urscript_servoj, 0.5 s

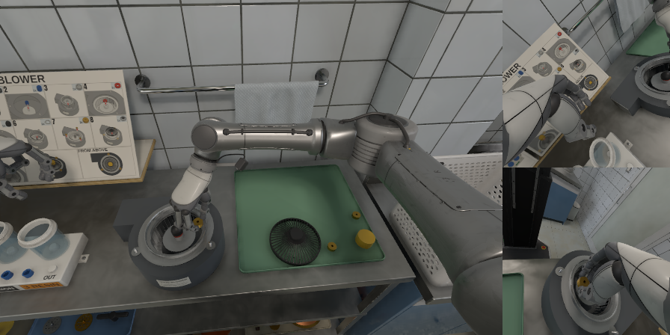R joints 76 25 -72 95 110 -69 -60, 499 100 141, -1 0 -100, -74 67 0, 17, tips 16 34 134, 26 67 135, 7 67 135, -11 47 60. L joints 34 107 -42 129 82 -38 27, 530 437 278, 0 0 -100, -94 34 0, 40, tips 14 -22 134, 25 -79 135, 7 -79 135, -11 -43 71. Torso joints 749. Base. Camera 138 -5 663, 72 -7 -69, -9 -100 0
servoj([1.3215, 0.4367, -1.2559, 1.6658, 1.9270, -1.2079, -1.0532]) # right
rq_move(214) # right
set_thumb([0.016, 0.034, 0.134]) # right
set_index([0.026, 0.067, 0.135]) # right
set_middle([0.007, 0.067, 0.135]) # right
set_ring([-0.011, 0.047, 0.060]) # right
servoj([0.5886, 1.8640, -0.7303, 2.2531, 1.4266, -0.6711, 0.4658]) # left
rq_move(156) # left
set_thumb([0.014, -0.022, 0.134]) # left
set_index([0.025, -0.079, 0.135]) # left
set_middle([0.007, -0.079, 0.135]) # left
set_ring([-0.011, -0.043, 0.071]) # left
set_torso([0.749])
set_base([0.000, 0.000, 0.0000])

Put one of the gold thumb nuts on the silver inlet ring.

servoj([1.4299, 0.0936, -1.2456, 1.3358, 1.9910, -1.3827, -1.3114]) # right
rq_move(249) # right
set_thumb([0.015, 0.048, 0.129]) # right
set_index([0.024, 0.060, 0.133]) # right
set_middle([0.006, 0.060, 0.132]) # right
set_ring([-0.011, 0.046, 0.060]) # right
servoj([0.5910, 1.8657, -0.7285, 2.2547, 1.4302, -0.6729, 0.4660]) # left
rq_move(155) # left
set_ring([-0.011, -0.044, 0.071]) # left
set_torso([0.748])
set_base([0.000, 0.000, 0.0002])
